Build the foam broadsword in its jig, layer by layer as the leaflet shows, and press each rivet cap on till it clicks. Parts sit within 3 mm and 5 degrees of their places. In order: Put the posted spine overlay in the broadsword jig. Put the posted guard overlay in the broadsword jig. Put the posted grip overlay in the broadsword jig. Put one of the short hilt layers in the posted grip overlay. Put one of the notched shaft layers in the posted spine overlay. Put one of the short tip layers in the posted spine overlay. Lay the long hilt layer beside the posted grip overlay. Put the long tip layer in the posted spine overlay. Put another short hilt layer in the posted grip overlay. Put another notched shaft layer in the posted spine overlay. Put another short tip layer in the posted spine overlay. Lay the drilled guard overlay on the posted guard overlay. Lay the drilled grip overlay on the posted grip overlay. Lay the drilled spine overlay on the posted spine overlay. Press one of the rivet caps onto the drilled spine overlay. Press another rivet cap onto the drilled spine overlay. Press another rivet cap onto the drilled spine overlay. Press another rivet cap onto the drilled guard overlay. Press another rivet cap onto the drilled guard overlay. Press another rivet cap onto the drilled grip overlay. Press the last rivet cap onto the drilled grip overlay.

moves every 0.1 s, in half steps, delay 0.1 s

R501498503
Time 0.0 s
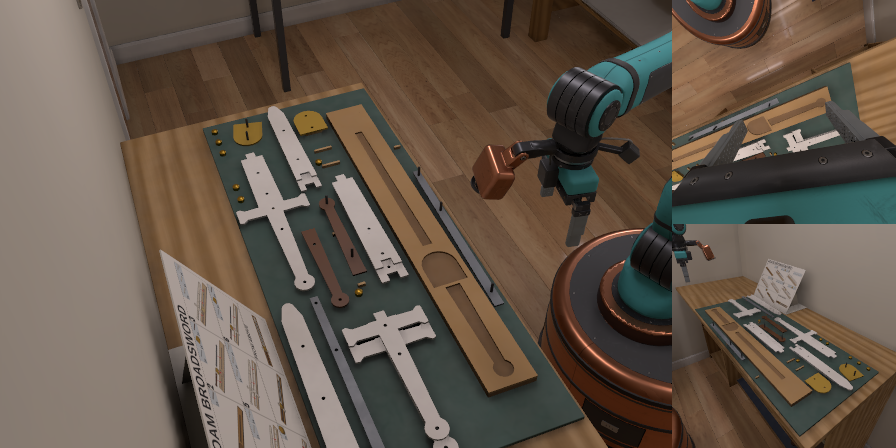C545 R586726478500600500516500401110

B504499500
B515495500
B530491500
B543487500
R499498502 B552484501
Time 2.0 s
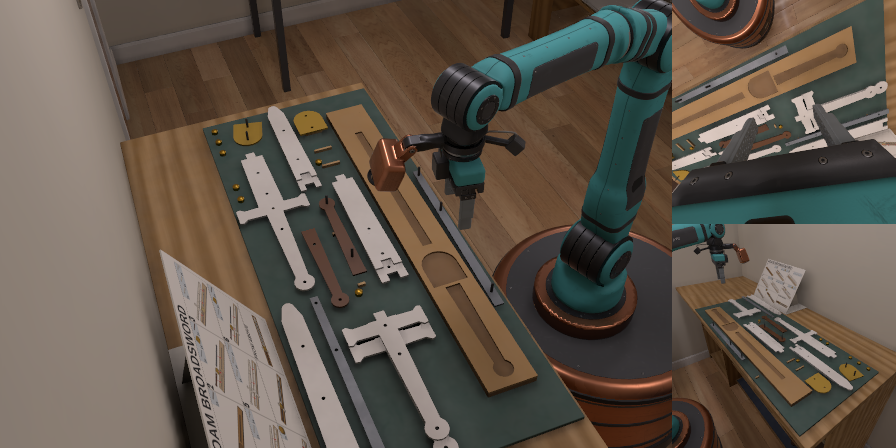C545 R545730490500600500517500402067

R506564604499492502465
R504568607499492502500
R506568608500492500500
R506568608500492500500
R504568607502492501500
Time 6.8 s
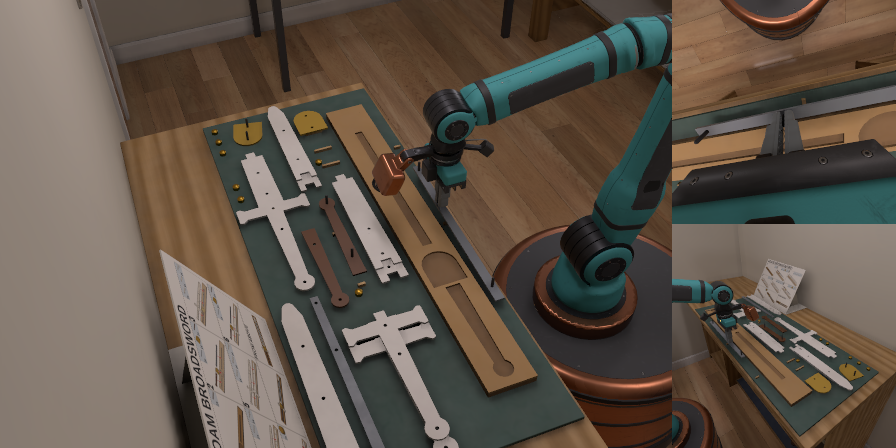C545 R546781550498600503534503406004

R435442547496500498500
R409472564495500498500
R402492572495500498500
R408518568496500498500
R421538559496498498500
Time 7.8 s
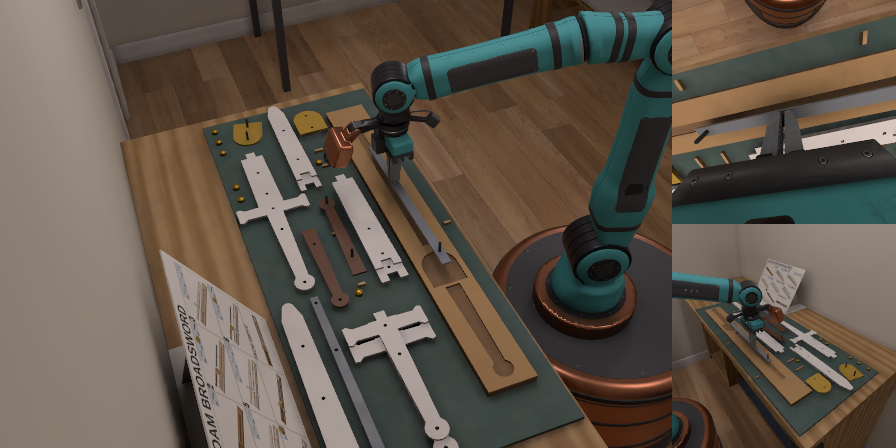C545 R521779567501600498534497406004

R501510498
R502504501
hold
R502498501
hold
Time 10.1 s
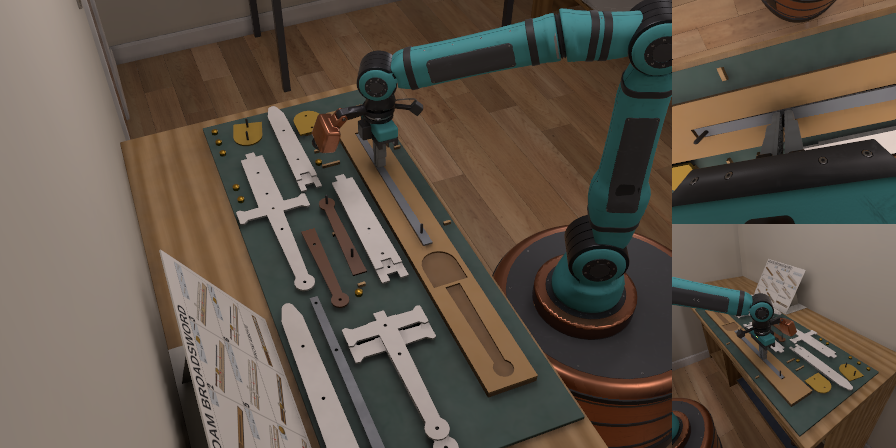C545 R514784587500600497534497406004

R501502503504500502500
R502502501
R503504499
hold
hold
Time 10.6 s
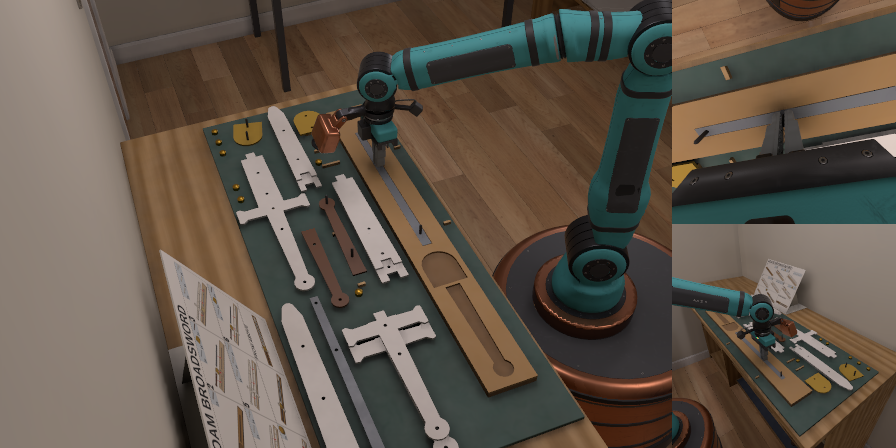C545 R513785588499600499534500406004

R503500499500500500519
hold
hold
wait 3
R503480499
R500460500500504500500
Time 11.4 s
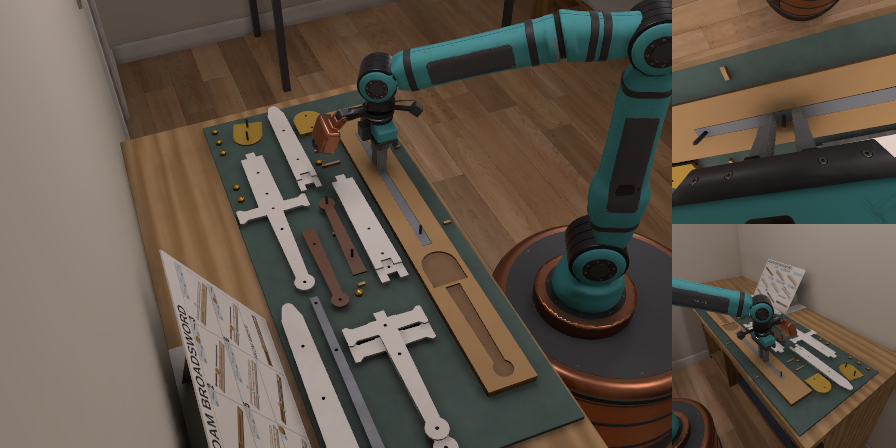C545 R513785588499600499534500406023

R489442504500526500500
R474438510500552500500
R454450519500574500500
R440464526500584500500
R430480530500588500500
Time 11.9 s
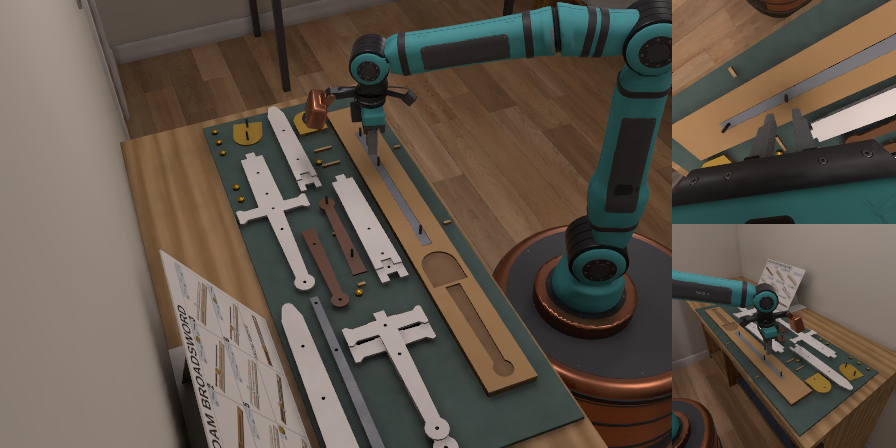C545 R508775590499600499504499400023

R426488532500590500500
R424494532501590498500
R426496532501590498500
R425496530503590499500
R427498531502588501500
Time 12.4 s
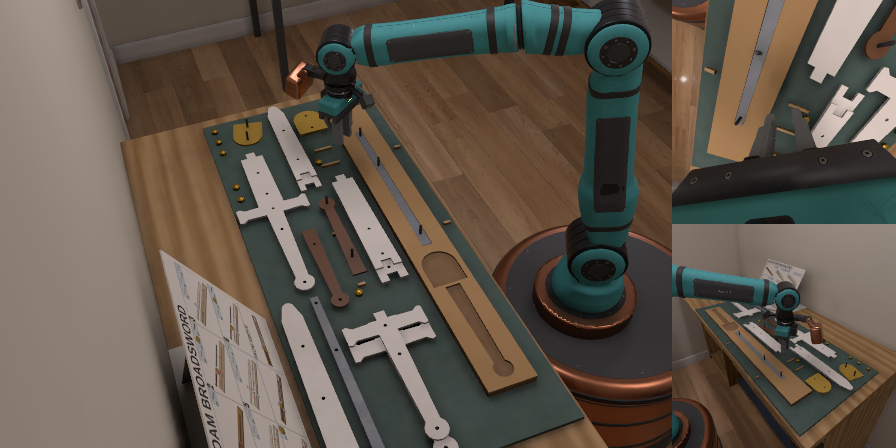C545 R493773596500600499445500416023

R425498530502588501500
R425498530500588500500
R425498530500590500500
R425498530500590500500
R427498531500590500500
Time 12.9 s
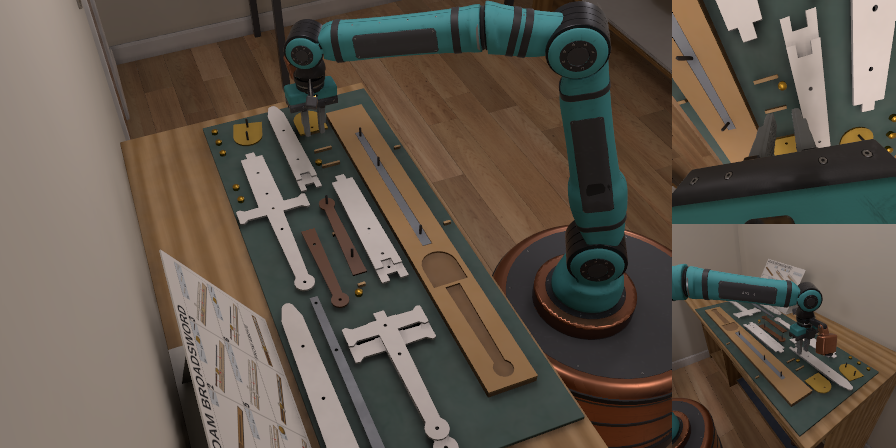C545 R476773603500600500405500469023

R427498531500590500500
R427498531500588500500
R425498530500588500500
R425498530500588500500
R425500530500590500500
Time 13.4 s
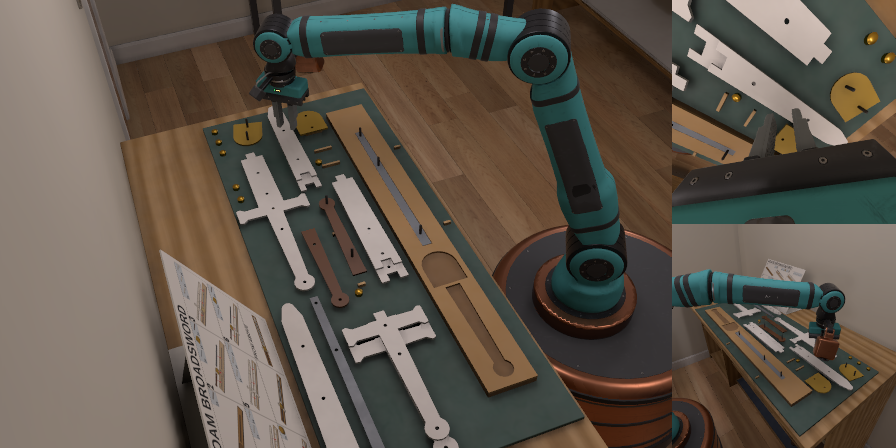C545 R460773610500600500407500536023

R425500530500590500500
R425502530500590500500
R427506531500590500500
R430512530500586500500
R445520524500574500500
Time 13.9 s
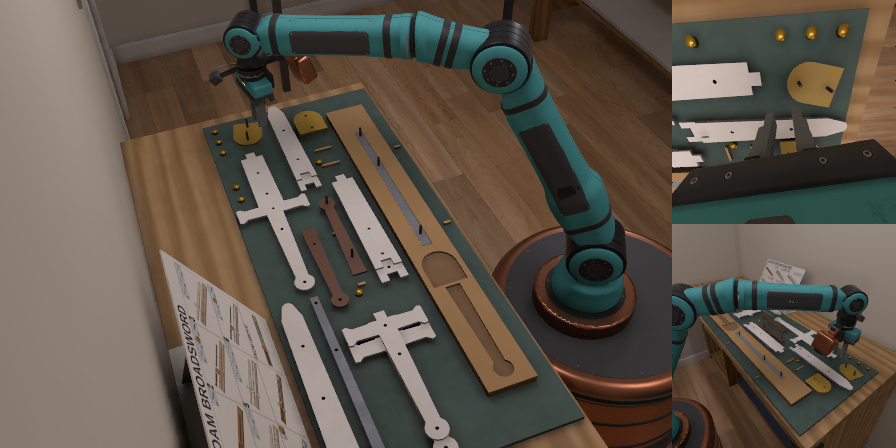C545 R441774617501600499456501590023

R462526516502558501500
R481524507502536501500
R493516501
R501508498
hold
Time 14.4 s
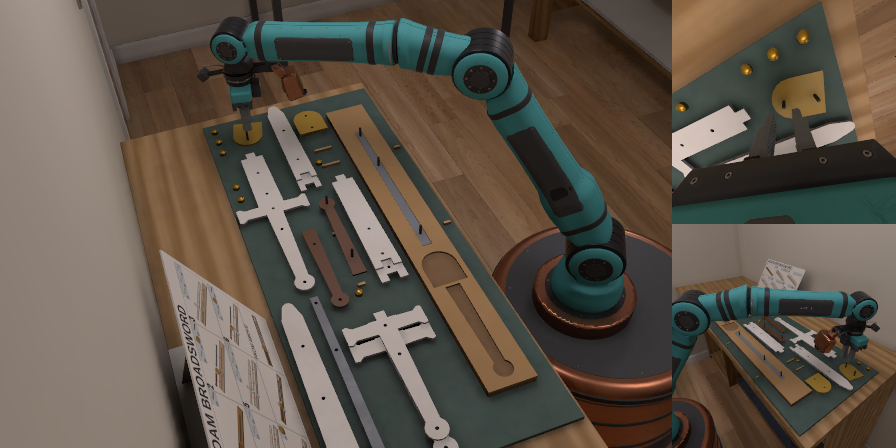C545 R434779620500600500489500599023

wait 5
R502496496
hold
hold
hold
R497508501
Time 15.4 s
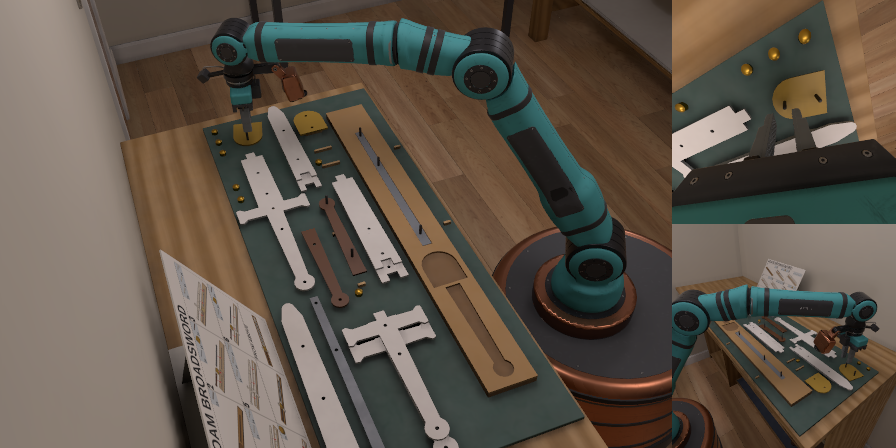C545 R434779620500600500489500599023

R493518501
R493526501
R497528501
R503528499
R503528499
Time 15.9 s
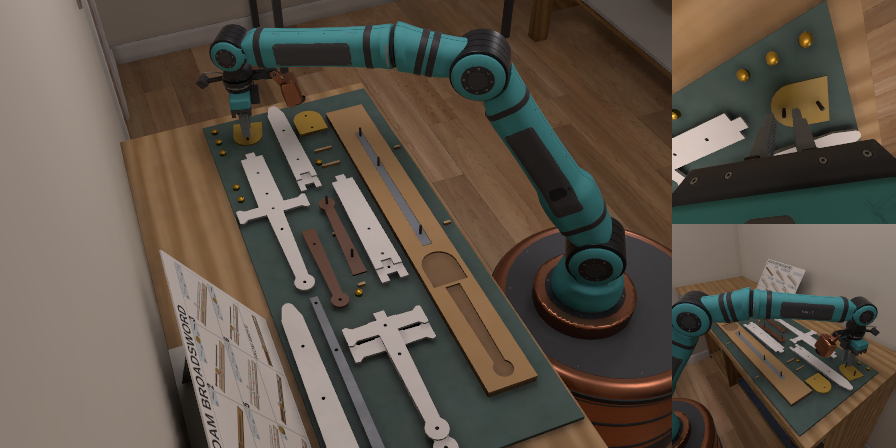C545 R433784620500600500489500599023

R503522499
R501516498
hold
hold
hold
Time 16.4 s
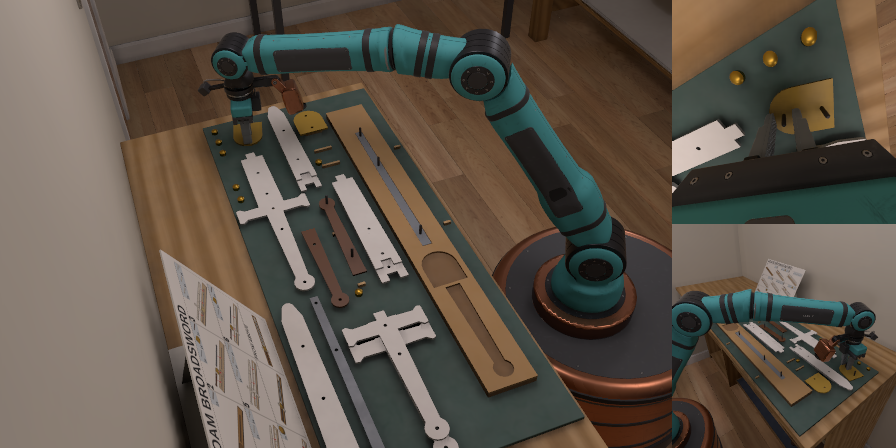C545 R433789620500600500489500599023

R503496499500500500477
hold
hold
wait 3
R503478499
R503458497
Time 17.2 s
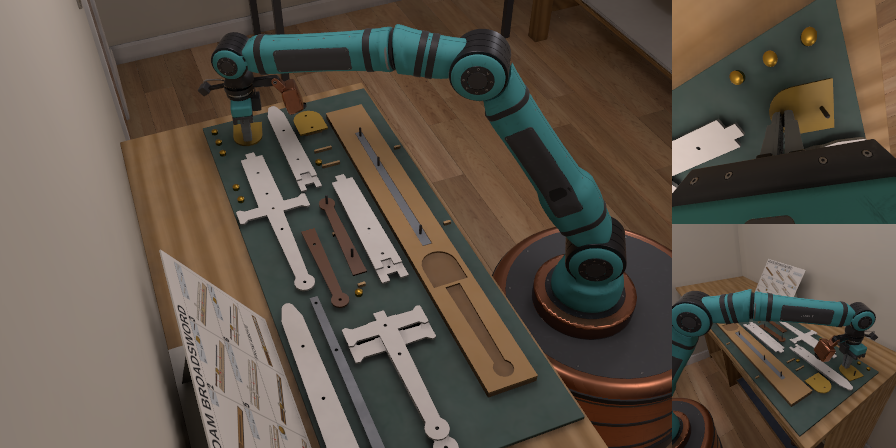C545 R433789620500600500489500599004

R504426495500494500500
R509408491500486500500
R528412473500468500500
R550434452502450501500
R568458432502438501500
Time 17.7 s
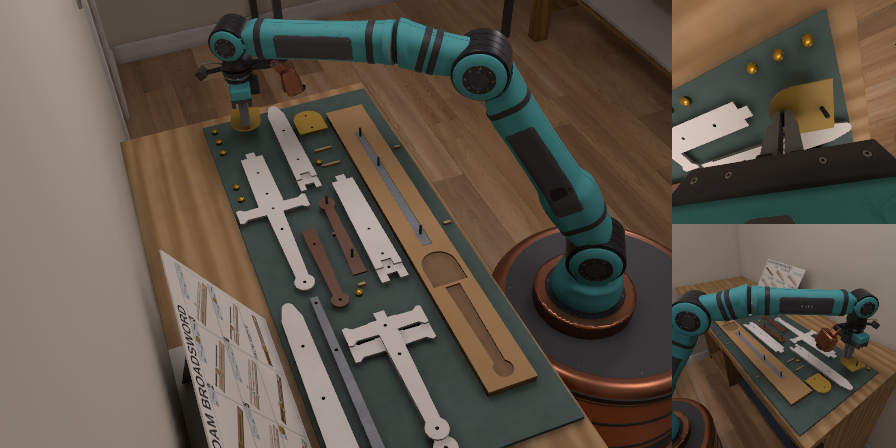C545 R434775619501600500481500598004

R576476425502434501500
R578488421502434501500
R577494423502432501500
R579496422502432501500
R579496422500432500500
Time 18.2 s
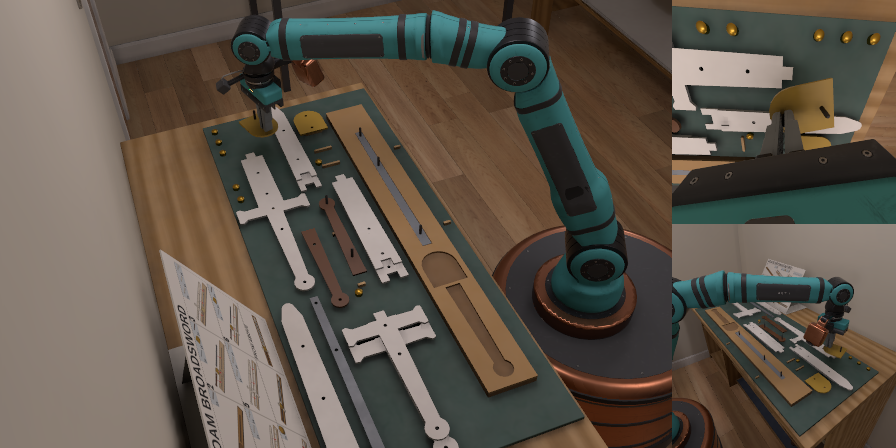C545 R448770605500600501441499581004

R579496422500434500500
R578496421499434502500
R578496421501434503500
R578496419501434503500
R578496421501434503500
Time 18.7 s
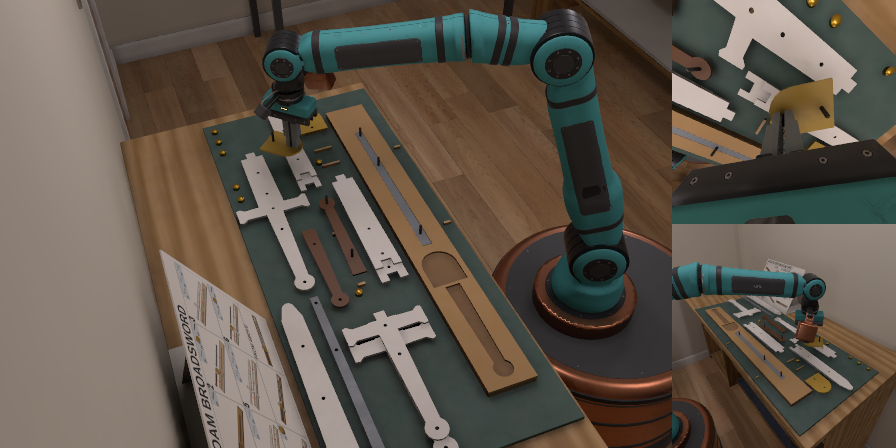C545 R467770587498600501407498536004

R578498421499432502500
R578498421500432500500
R579498422500432500500
R579498422499434502500
R579496422497434501500
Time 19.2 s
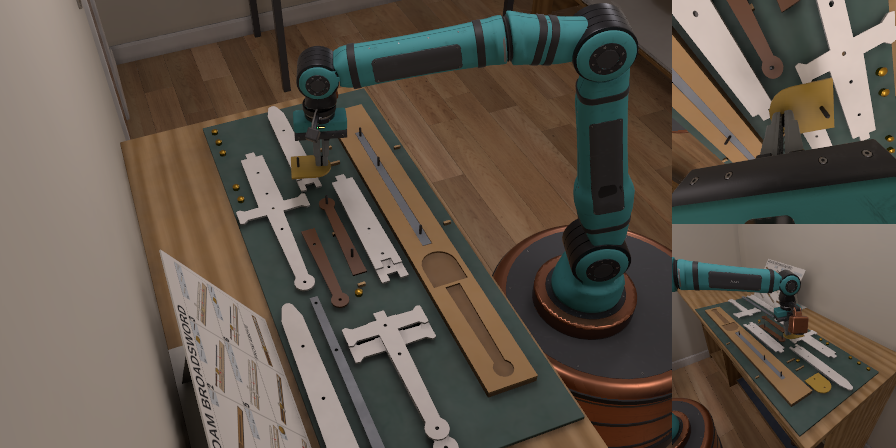C545 R481770571497600500400497491004

R579496422497434501500
R578496421497434501500
R578498421499434502500
R579498422499434502500
R579498422497432501500
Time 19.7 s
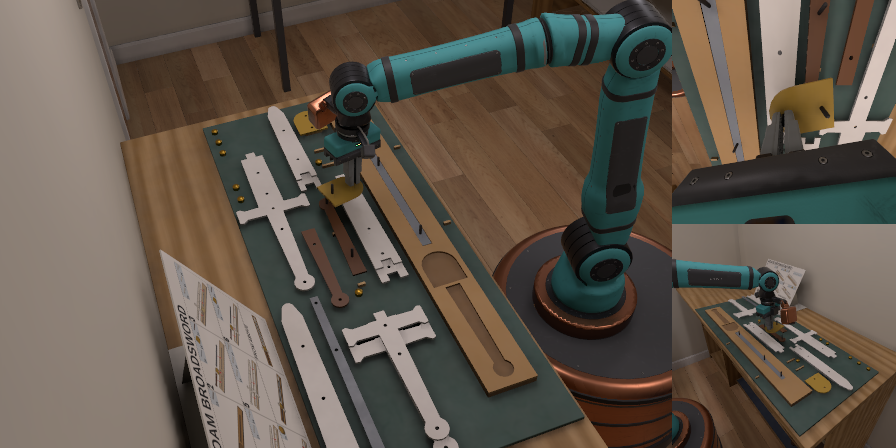C545 R500770553496600498420495440004

R579496424497432501500
R577498423497434501500
R578498421498434499500
R579498422498434499500
R579496422496434498500
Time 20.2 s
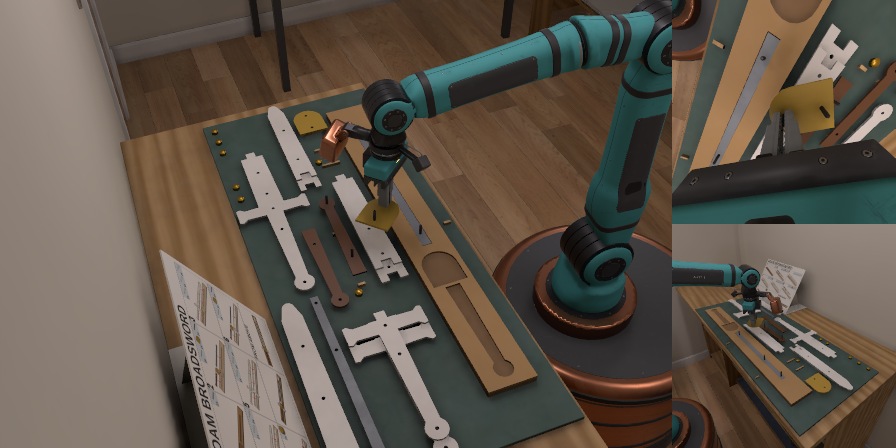C545 R515770537497600496456495410004

R579500424496434498500
R579504424496432498500
R578516425496432498500
R573528432496436498500
R551542451498450499500
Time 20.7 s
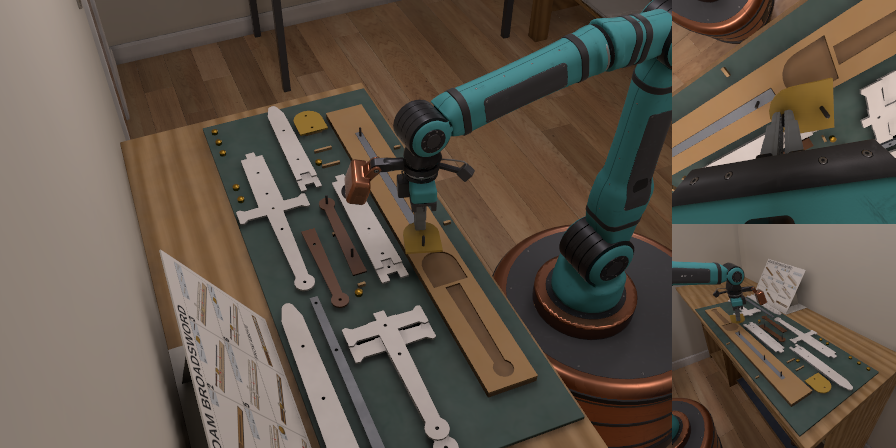C545 R534771519501600494511494401004

R529552474498468499500
R511548490498484499500
R505536498
R502520501
R502510501
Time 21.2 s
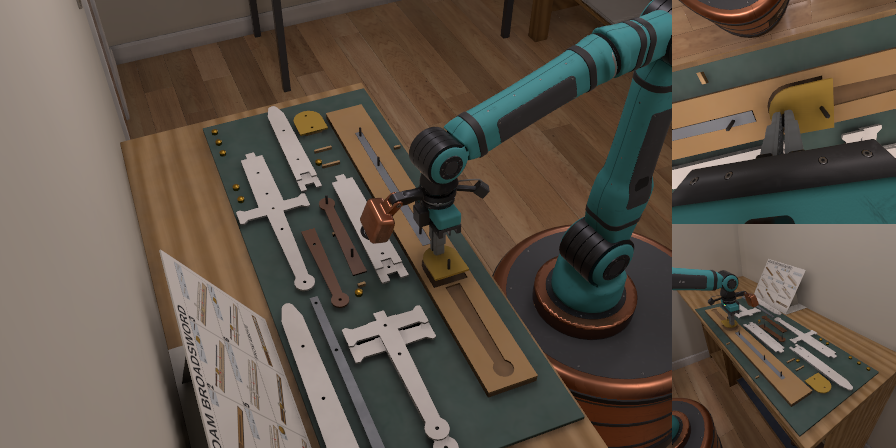C545 R540780512503600493535493406004

hold
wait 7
R501498503
hold
R500500504
hold
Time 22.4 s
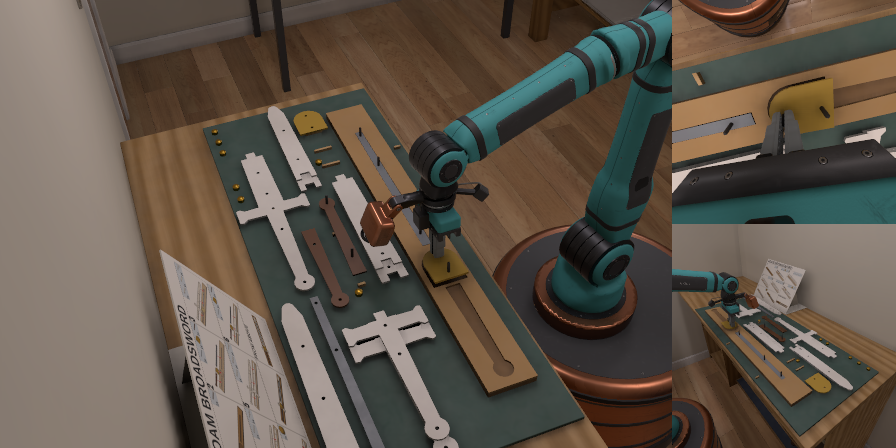C545 R540782512503600493535493407004

hold
hold
R502502501
R502506501
R502510501
R502510501
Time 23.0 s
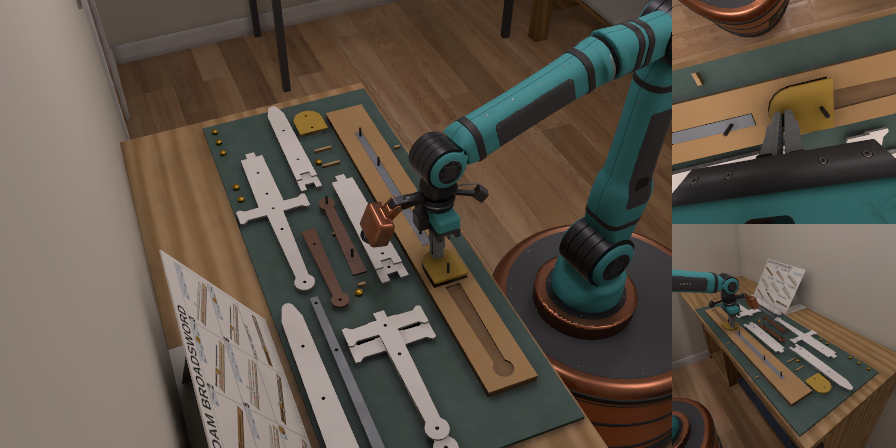C545 R540783513503600493535493407004

R501506503
R500504504
R499502506
R500502504502500501500
R501502503505500502500
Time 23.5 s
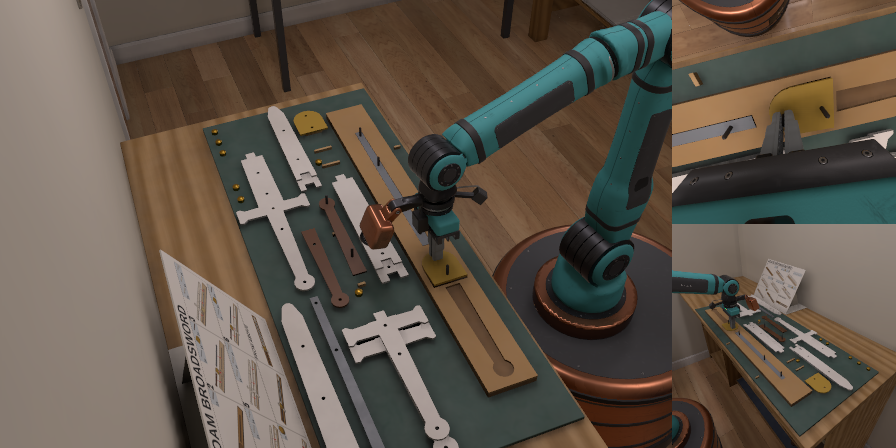C545 R540785513503600493535493406004

R501502503507500503500
R502502501509500504500
R502502501509500504500
R502502501507500503500
R502500501
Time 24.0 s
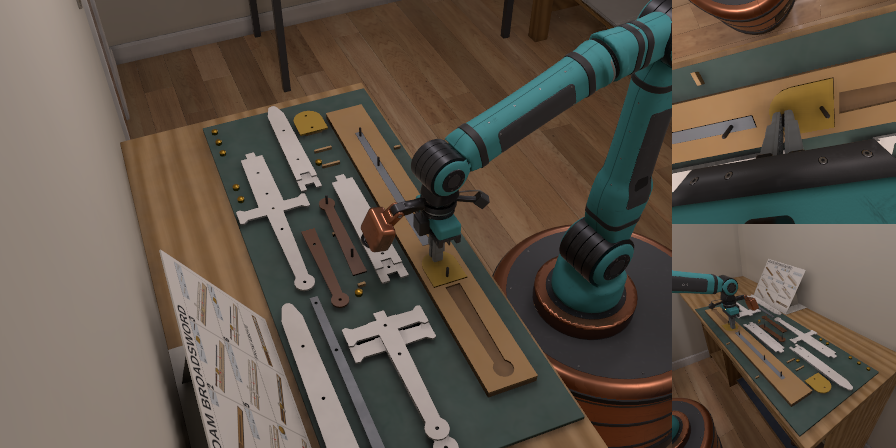C545 R540785513501600498535498406004

hold
hold
R502500501500500500519
hold
hold
hold
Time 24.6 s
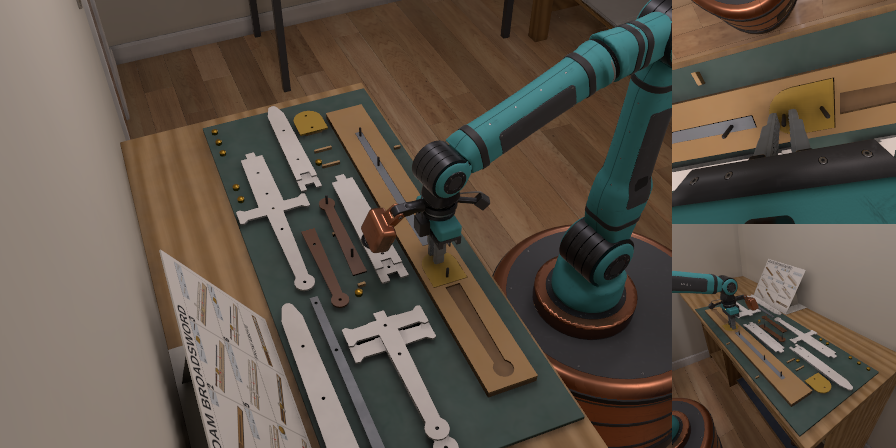C545 R540786513500600500535500406015

R502496501
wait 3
R502480501
R499460502
R478438505
R448430507
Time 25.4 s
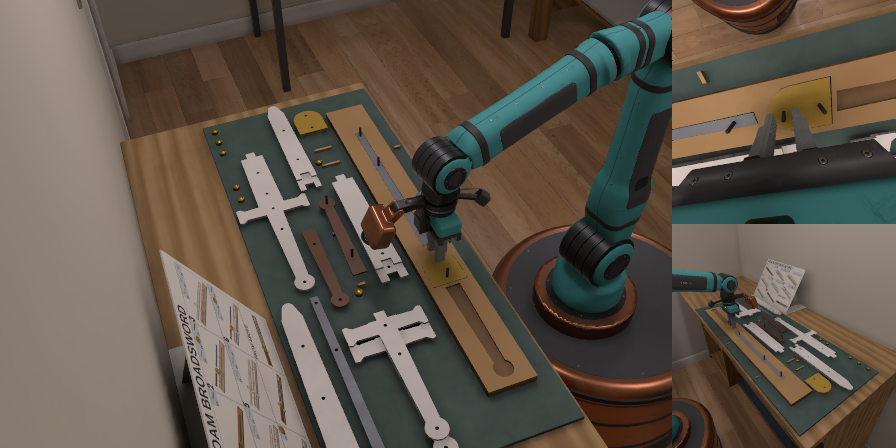C545 R540782513500600500535500406023

R413444513
R388466515500498500500
R373486519
R369496518
R375504518
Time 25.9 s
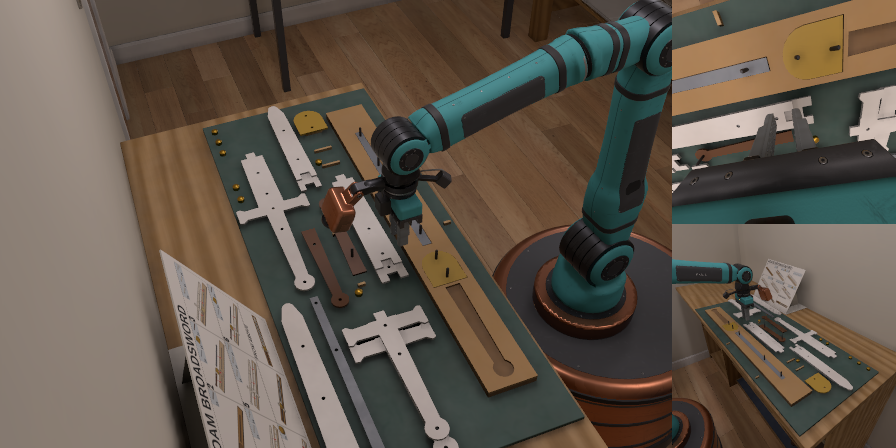C545 R519773516500600499535499407023

R387512517
R415520514
R446524508
R474522504
R490516502
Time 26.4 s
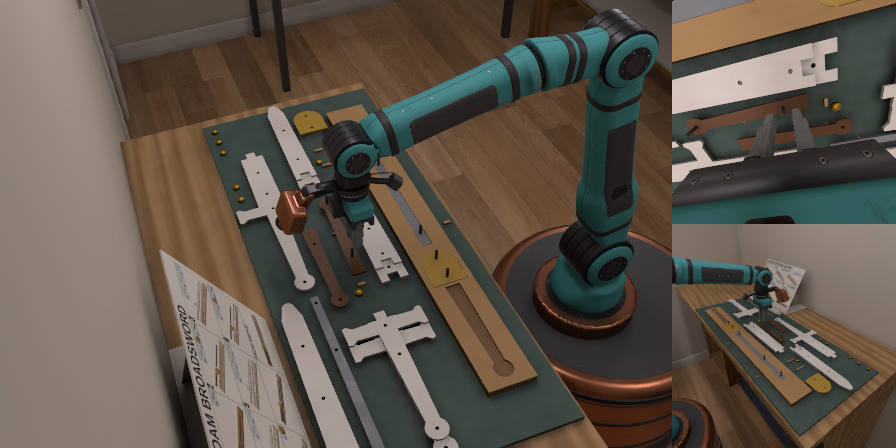C545 R499776518500600500536499407023

R499508502
hold
hold
hold
R500516500507502503500
R500534500514504504500
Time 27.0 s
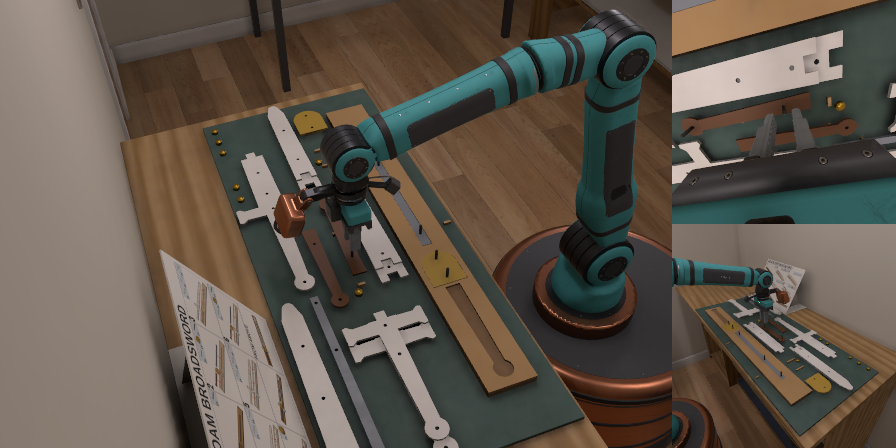C545 R498779518500600500536500407023

R500544500
R499538502
R501526503502500501500
R501516503
hold
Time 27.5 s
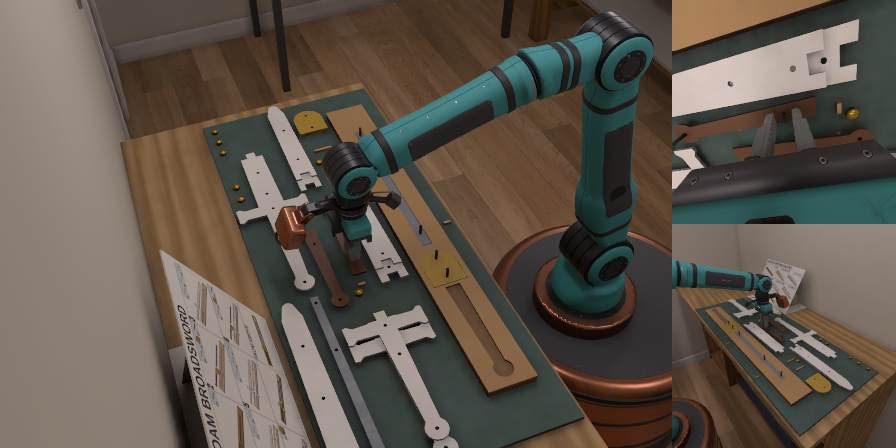C545 R497786518498600506534506406023

hold
hold
R502498501
hold
R502498501500500500477
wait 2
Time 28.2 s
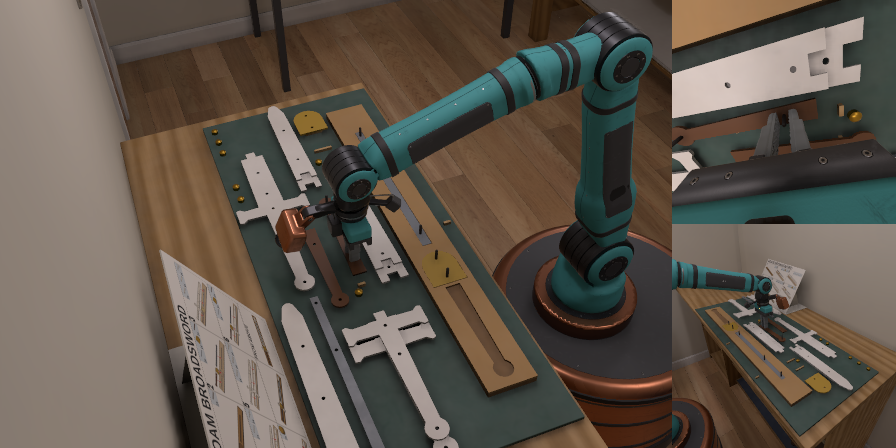C545 R497788518498600506534506406006

hold
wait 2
R502480501
R502458501
R502426501499498502500
R504408502500492500500
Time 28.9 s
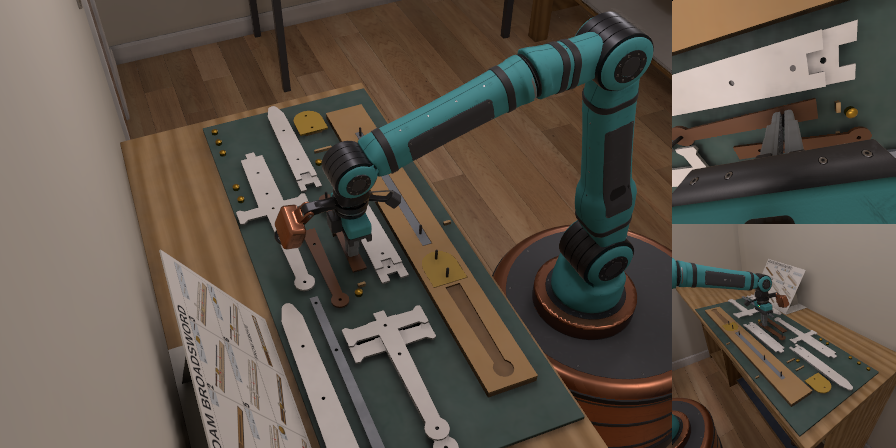C545 R497785518498600506534506406004

R509414495500474500500
R518436490498454499500
R528460482498438499500
R536472479496434498500
R542480475497434497500
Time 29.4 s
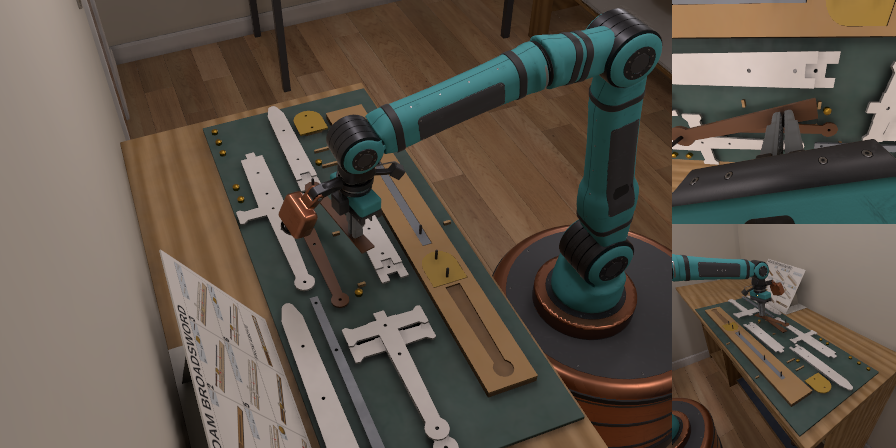C545 R500769516497600505559506419004

R543486473497434497500
R545488474499434497500
R545492474499432497500
R545494474497434497500
R545496472497434497500
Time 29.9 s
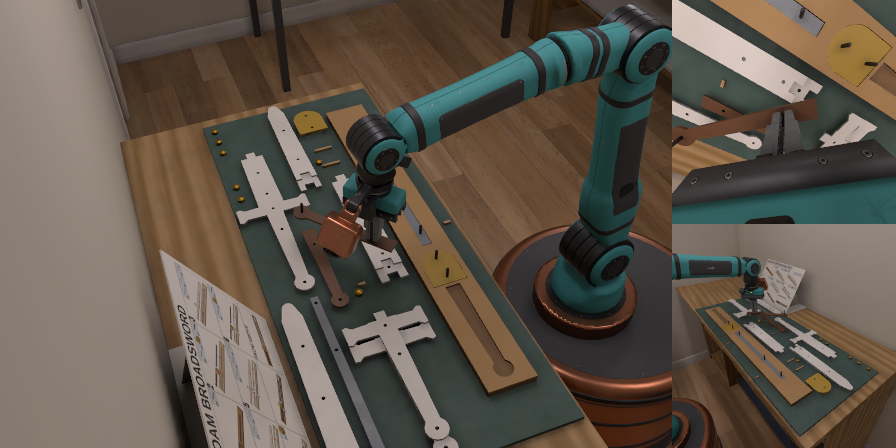C545 R509767511497600502589504454004

R545496472497434497500
R545498472499434497500
R545498474500434496500
R545498474500434496500
R545496474500432496500
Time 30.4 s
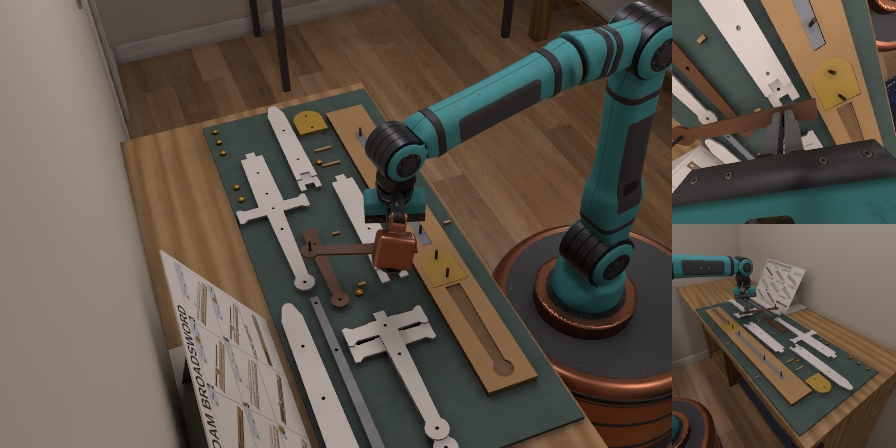C545 R519767504499600500600501508004

R545496474499432497500
R545498474501434498500
R545498474501434498500
R545498474502434496500
R545498474502434496500
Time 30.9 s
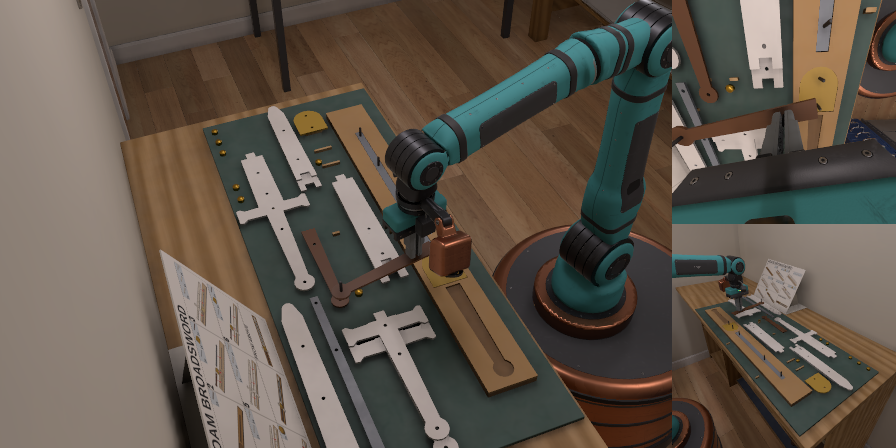C545 R529767498500600501583499556004

R546498475502434496500
R546498475502434496500
R545498474503434499500
R544500476503434499500
R544502476503434499500
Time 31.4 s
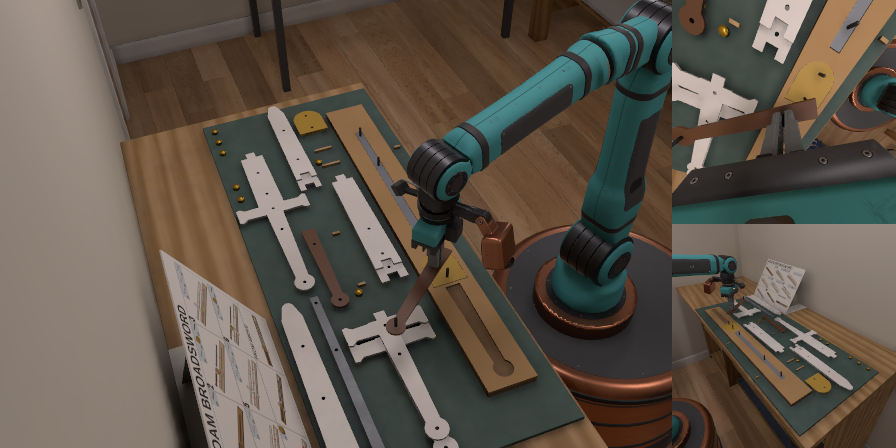C545 R537767493501600503549497587004

R544504476503434499500
R542506475503434499500
R542510475503434499500
R539518478503434499500
R532526482503436499500
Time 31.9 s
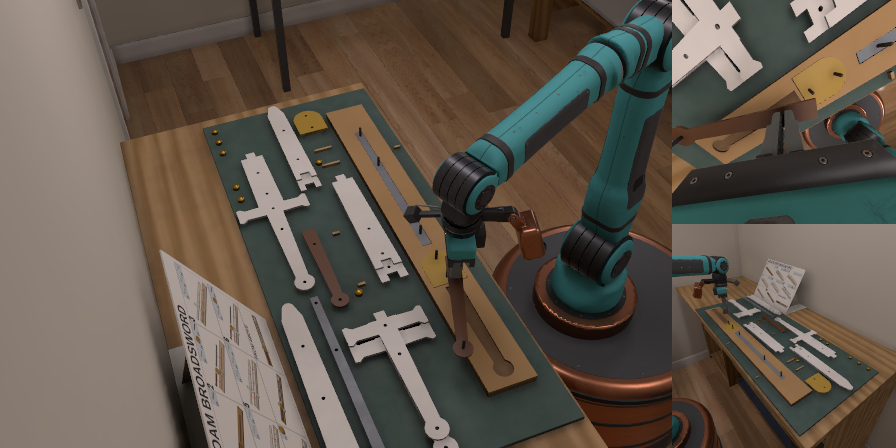C545 R547769487499600506496494600004

R523536488503450499500
R513542495500466500500
R504540500500482500500
R502530501
R502518501
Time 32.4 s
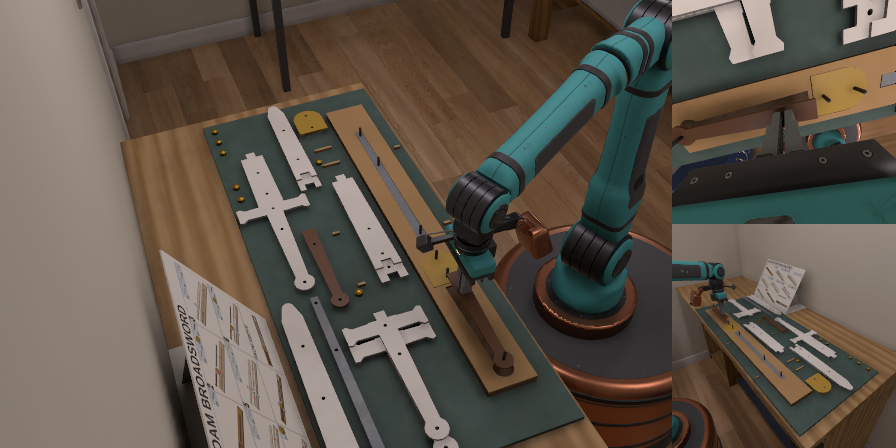C545 R551777485498600506466493594004

R502510501
hold
hold
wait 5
R501502503
R502506501
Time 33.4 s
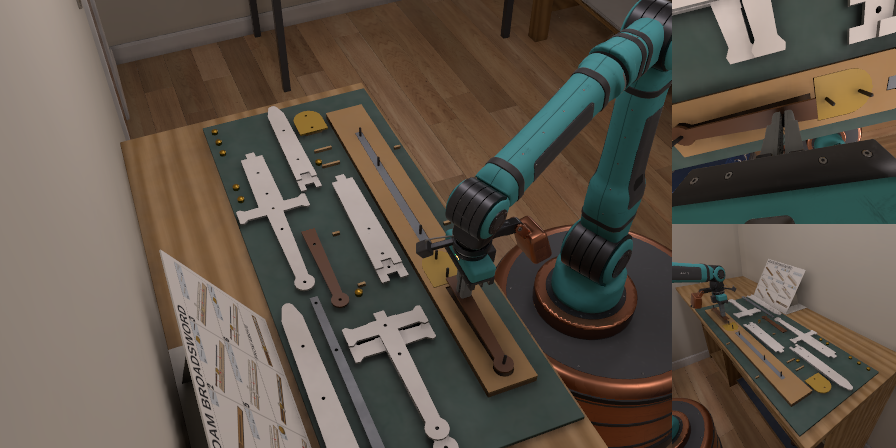C545 R551780484498600506466493594004

R502510501
R504510502
R504506502
R503504499
R503502499
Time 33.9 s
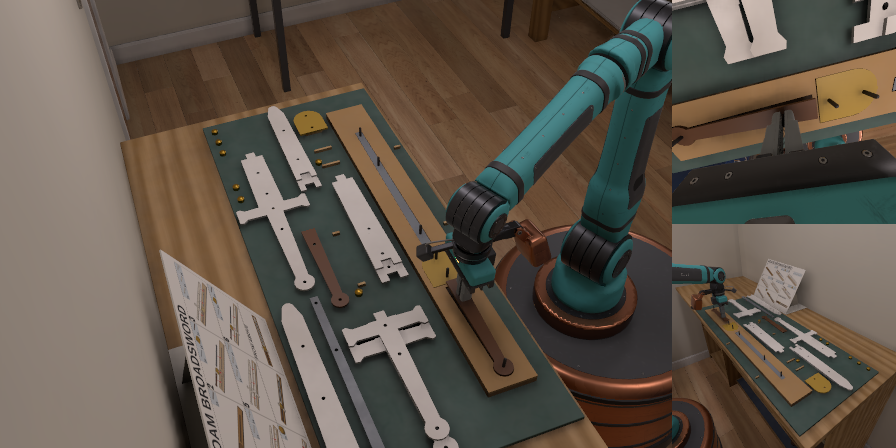C545 R551782484498600506466493594004

R503504499497500501500
R502506501496500500500
R502510501494500499500
R501510503493500497500
R501510503493500497500
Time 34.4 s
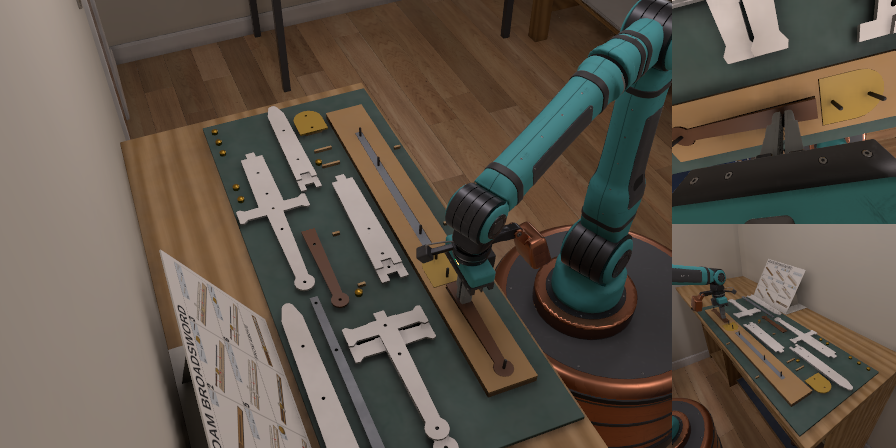C545 R551783484498600504466495594004

R501508503
R501506503496500500500
hold
R501500503
hold
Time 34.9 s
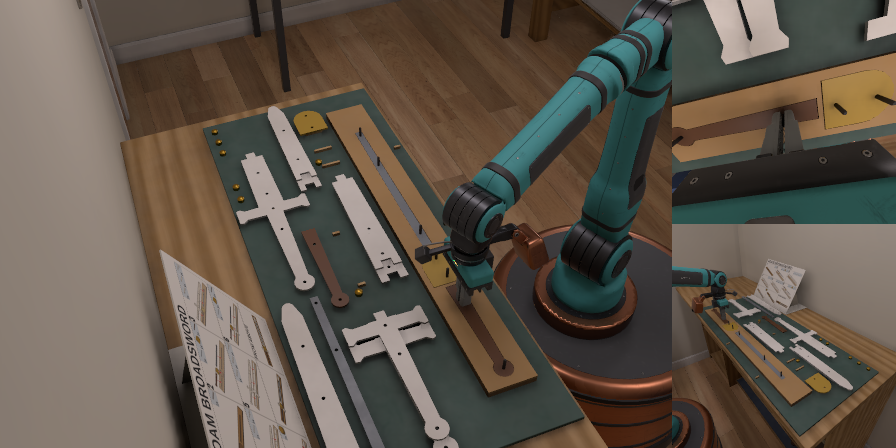C545 R551785484499600500466500594004

hold
R501498503500500500519
hold
hold
R502498501
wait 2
R501478503
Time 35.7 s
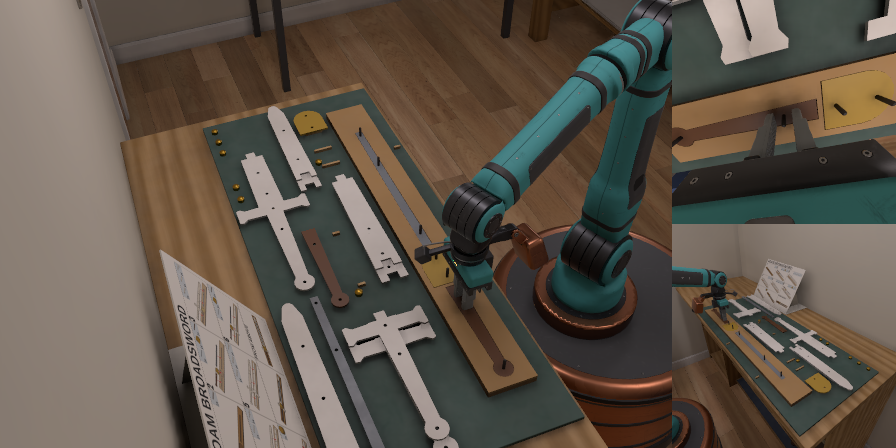C545 R551786484499600500466500594023

R501460503500504500500
R500448500500526500500
R497452497500552500524
R491462491500576500500
R486472487500586500500
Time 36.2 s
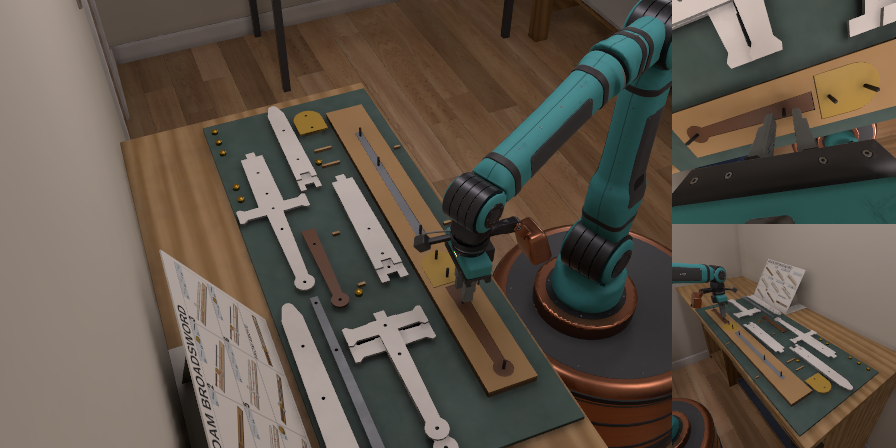C545 R551780484499600500474500596024

R481480483498592499500
R480486480498592499500
R480488480498592499500
R480490480500592500500
R479490479500592500500
